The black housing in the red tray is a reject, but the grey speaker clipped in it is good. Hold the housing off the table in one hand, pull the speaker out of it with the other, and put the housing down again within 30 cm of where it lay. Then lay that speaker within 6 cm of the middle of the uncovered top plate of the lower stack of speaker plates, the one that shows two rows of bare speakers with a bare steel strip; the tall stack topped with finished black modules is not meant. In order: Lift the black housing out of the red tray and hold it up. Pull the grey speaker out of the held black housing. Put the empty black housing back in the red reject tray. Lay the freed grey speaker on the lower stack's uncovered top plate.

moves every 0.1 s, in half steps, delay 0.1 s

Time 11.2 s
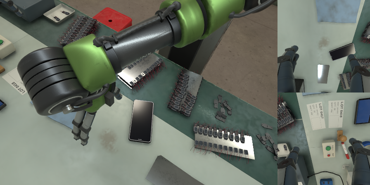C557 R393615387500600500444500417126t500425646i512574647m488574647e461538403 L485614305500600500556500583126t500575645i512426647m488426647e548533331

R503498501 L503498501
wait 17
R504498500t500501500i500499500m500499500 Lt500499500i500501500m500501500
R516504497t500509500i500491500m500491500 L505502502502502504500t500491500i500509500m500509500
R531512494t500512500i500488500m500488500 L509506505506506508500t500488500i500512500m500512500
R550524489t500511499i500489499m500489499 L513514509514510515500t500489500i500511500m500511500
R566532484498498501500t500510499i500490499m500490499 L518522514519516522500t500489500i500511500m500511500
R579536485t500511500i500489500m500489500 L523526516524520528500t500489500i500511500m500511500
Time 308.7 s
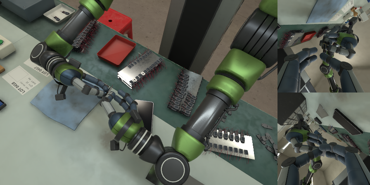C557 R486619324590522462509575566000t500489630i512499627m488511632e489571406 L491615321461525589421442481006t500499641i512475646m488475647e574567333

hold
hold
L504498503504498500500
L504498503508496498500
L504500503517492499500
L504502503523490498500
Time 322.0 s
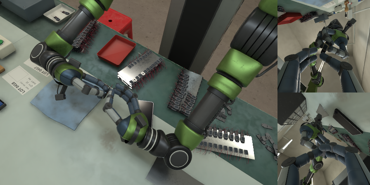C557 R486619324590522462509575566000t500489630i512499627m488511632e489571406 L491615323443487581427462443006t500498640i512475646m488475647e575568335

L504500500
L504500500t500501500
Lt500500501
L504500500t500499501
Lt500497501
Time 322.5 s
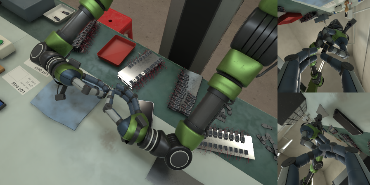C557 R486619324590522462509575566000t500489630i512499627m488511632e489571406 L491615323443487581427462443008t500500641i512475646m488475647e575568335

Lt500496500
Lt500495499
Lt500496497
Lt500496495
hold
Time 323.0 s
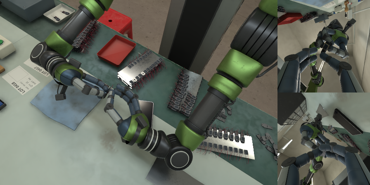C557 R486619324590522463509575566000t500489630i512499627m488511632e489571406 L491615323443487581427462443006t500498641i512475646m488475647e575568335

hold
L503498501499504498500
L503498501496506497500
L503498501496508495500
L503498501493510494500
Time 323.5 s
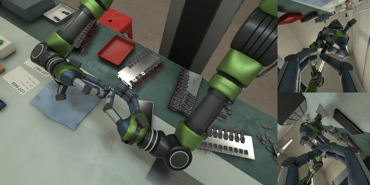C557 R487619324590522462509575566000t500489630i512499627m488511632e489571406 L491615323444488582426463444006t500498639i512475646m488475647e575568334

L502498499493510494500
L502498499493510494500
L502498499493510494500
L503498501493510494500
L503498501495510494500
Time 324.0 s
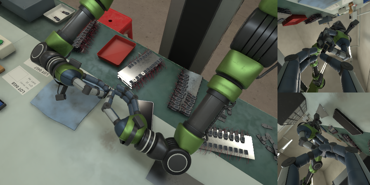C557 R487619324590522462509575566000t500489630i512499627m488511632e489571406 L491615323449493586421463451006t500498639i512475646m488475647e574567333

L503498501495510494500
L503498501495510494500
L503498501493510494500
L503498501493512494500
L503498501493510494500
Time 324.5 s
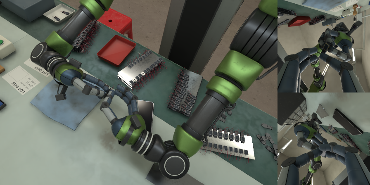C557 R487619324590522462509575566000t500489630i512499627m488511632e489571406 L491615323455499589417464457006t500499640i512475646m488475647e573567332

L503498501496508495500
L503498501
hold
hold
L503498501497504499500
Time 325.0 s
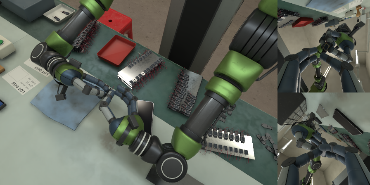C557 R487619324590522462509575566000t500489630i512499627m488511632e489571406 L491615323458502591414465461007t500499640i512475646m488475647e572567331

L503498501496506497500
L501498502494510496500
L501498502493510494500
L501498502493510494500
L503498501493510494500
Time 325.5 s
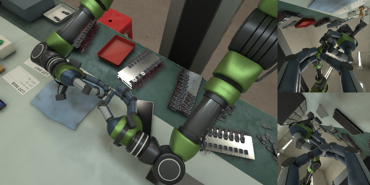C557 R487619324590522462509575566000t500489630i512499627m488511632e489571406 L491615323463506593412466467006t500499640i512475646m488475647e571566330

L503498501495510494500
L503498501495510494500
L503498501493510494500
L503498501493510494500
L503498501493512494500
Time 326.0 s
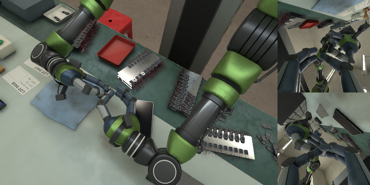C557 R487619324590522462509575566000t500489630i512499627m488511632e489571406 L491615323469511595409468474007t500499640i512475646m488475647e570565329

L503498501495512494500
L503498501493512494500
L503498501493510494500
hold
L503500501
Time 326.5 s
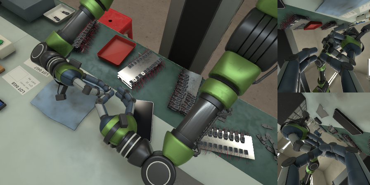C557 R487619324590522462509575566000t500489630i512499627m488511632e489571406 L491615323476516596406471482007t500499640i512475646m488475647e568564327

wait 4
L505500502
hold
L507500501
hold
L506502499
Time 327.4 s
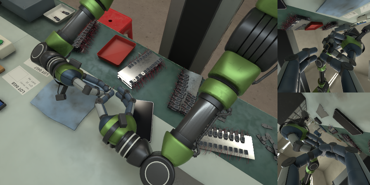C557 R487619324590522462509575566000t500489630i512499627m488511632e489571406 L491615323477516596406471482007t500500640i512475646m488475647e568564327

hold
hold
hold
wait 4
L504500500
hold
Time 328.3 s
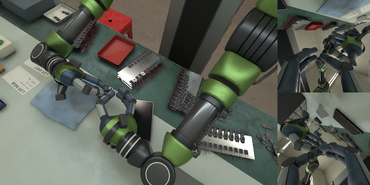C557 R487619324590522462509575566000t500489630i512499627m488511632e489571406 L491615322477516596406471482006t500499639i512475646m488475647e568564327

hold
L505500502
hold
hold
L504500500
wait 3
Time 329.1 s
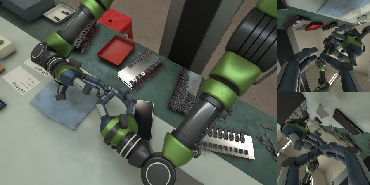C557 R487619324590522462509575566000t500489630i512499626m488511632e489571406 L491615322477516596406471482007t500499640i512475646m488475647e568564327

hold
L504500500
hold
L506502499
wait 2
Rt500510493i500498500m500491496 L504500500
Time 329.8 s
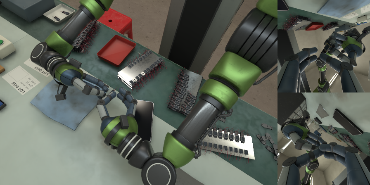C557 R486619324590522462509575566000t500494627i512500627m488501626e489571406 L492616322477516596406471482003t500496638i512475646m488475647e568564327

Rt500507495
hold
Ri500496499m500496499
Rt500507496
hold
Rt500506496i500498500m500497499
Rt500503499i500501502m500500501
Rt500499501i500504503m500502502
Rt500499500
hold
Rt500501499i500501501 Li500489500m500488500
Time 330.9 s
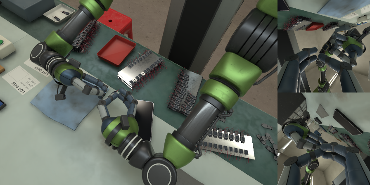C557 R486619324590522462509575566000t500492629i512503630m488502629e489571406 L492616322477516596406471482003t500495637i512475646m488475647e568564327

Li500483500m500483500
Li500483500m500483500
Li500489500m500489500
hold
Ri500499500
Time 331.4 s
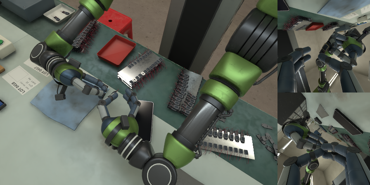C557 R486619324590522462509575566000t500493629i512503630m488502629e489571406 L492616322477516596406471482022t500495637i512456647m488456647e568564327

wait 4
R492496506
R481494511
R476492516502508499500
R482492518504516498500
R492492521505526497500
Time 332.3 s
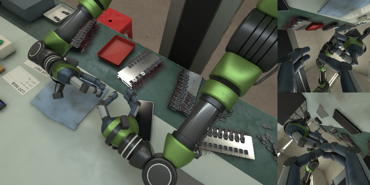C557 R483619325589522461510575566000t500493629i512503630m488502629e489571408 L492616322477516596406471482022t500495637i512456647m488456647e568564327

R500492522507534497500
R504494522507538497500
R506494522509540496500
R507494519508540498500
R507494519510540498500
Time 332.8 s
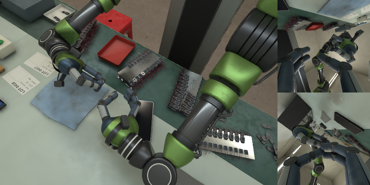C557 R483618329579523443527571565000t500493629i512502630m488502629e503572420 L492616322477516596406471482022t500495637i512456647m488456647e568564327

R507494519508540498500
R508494521507540497500
R508496521507540497500
R508494521507540497500
R507496519507538497500
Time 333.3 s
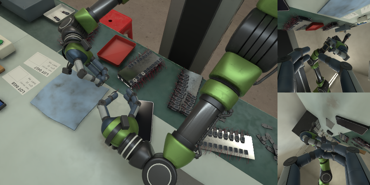C557 R483617332561526425545566560000t500493629i512502630m488502629e518570431 L492616322477516596406471482022t500495637i512456647m488456647e568564326

R505496515507530497500
R505498511505520497500
hold
hold
hold
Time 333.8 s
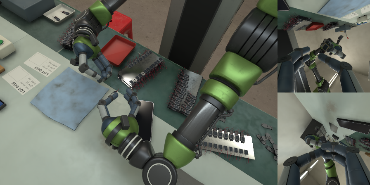C557 R484616334549528417555563554000t500493629i512502630m488502629e524568437 L492616322477516596406471482022t500495637i512456647m488456647e568564326

R501498502
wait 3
Rt500501500
Rt500496505i500507506m500508507
Rt500472518i500525518m500525518
Rt500447518i500548520m500548520
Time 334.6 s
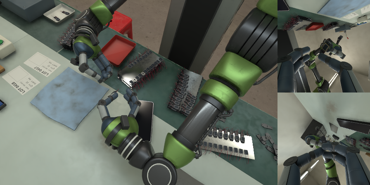C557 R484616334549528417555563554009t500485637i512511638m488512638e524568437 L492616322477516596406471482022t500495637i512456647m488456647e568564326

Rt500443510i500557510m500554512
Ri500545500m500541501
Ri500526495m500523495
Rt500492498i500512497m500514496
Ri500505498
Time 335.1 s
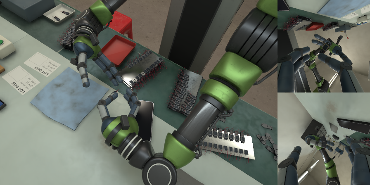C557 R484616334549528417555563554126t500428647i512572647m488569648e524568437 L492616322477516596406471482022t500495637i512456647m488456647e568564326

Rt500502499i500497500m500499499
R502500499t500511499i500489499m500489499
R502500499498500501500i500489499
R504500498t500510499i500490499m500490499
R504500498t500511500i500488500m500489500
